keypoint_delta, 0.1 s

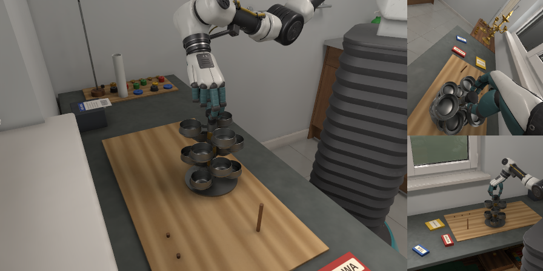R 20 313 628, 0 100 0, 32 0 -95, 27, tips 14 25 125, 24 68 126, 6 68 125, -10 40 66, -21 39 59. Base. Camera 1320, 0 52 85, 100 0 0

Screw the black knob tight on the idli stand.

R500501500517499486485499513t502510497i499494499m500496499r500500498l501500497 B500500500
